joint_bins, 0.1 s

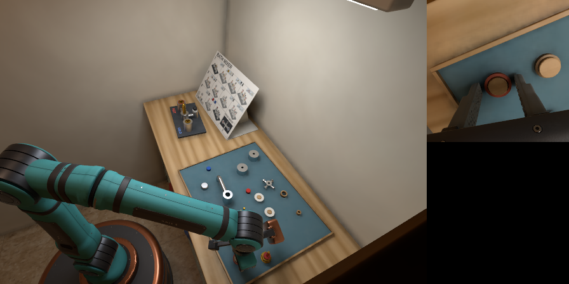R joints 50 1 109 0 70 -25, 434 -448 26, 0 0 -100, 43 90 0, 47. Camera 214 -563 825, 46 51 -73, 74 -67 0

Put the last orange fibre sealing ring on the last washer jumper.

128 128 128 128 128 128 59
